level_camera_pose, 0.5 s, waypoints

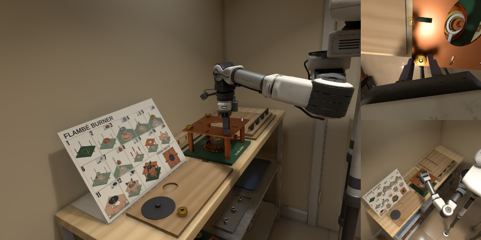R 147 343 876, 0 100 0, 27 0 96, 36. Base. Camera 482, -3 31 95, 100 10 0
R537586469500600500527500596036 B500500500

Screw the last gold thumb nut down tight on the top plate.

R527578453500600500477500597042
